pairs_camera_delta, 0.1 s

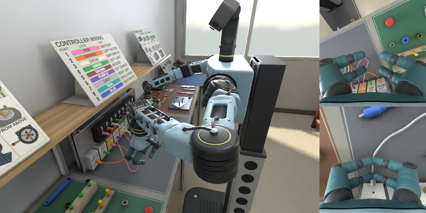R -82 55 1337, 4 90 43, -29 43 -86, 0, tips 19 -5 110, 19 7 111, -19 8 109, -19 -7 109. L -62 211 687, 3 90 44, -63 36 -69, 26, tips 19 21 109, 19 -21 109, -19 -21 109, -19 21 109. Base. Camera 660, -4 -90 -44

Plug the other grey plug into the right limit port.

R: position x=-5 y=-6 z=-1 thumb thumb_x=+0 thumb_y=+6 thumb_z=-5 index index_x=+0 index_y=-10 index_z=-7 middle middle_x=+0 middle_y=-7 middle_z=-5 ring ring_x=+0 ring_y=+7 ring_z=-5 | L: position x=+0 y=+0 z=+0 grip=+1 thumb thumb_x=+0 thumb_y=+0 thumb_z=+0 index index_x=+0 index_y=+0 index_z=-1 middle middle_x=+0 middle_y=+0 middle_z=+0 ring ring_x=+0 ring_y=+0 ring_z=+0 | base forward=+0 left=+0 turn_left=+0.0
